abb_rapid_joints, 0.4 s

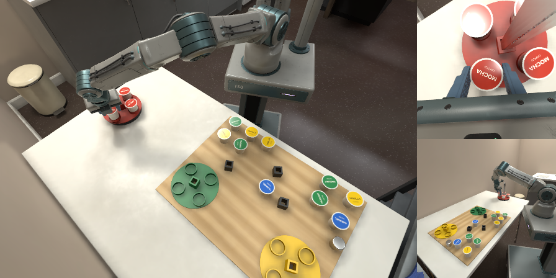R joints 24 67 -50 73 28 55 75, 406 -536 70, -29 -24 -93, -62 78 -1, 49. Torso joints 484. Base. Camera 862 5 743, -52 -16 -84, -26 97 -3
MoveAbsJ [23.8,66.5,-49.7,72.8,27.8,55.0,75.3], vmax, fine, tool0;
g_MoveTo 48.9;
Set_torso [484.0];
Set_base [0.0,0.0,0.0];

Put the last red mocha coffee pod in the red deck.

MoveAbsJ [24.0,67.3,-49.3,72.7,28.1,54.2,75.5], vmax, fine, tool0;
g_MoveTo 46.2;
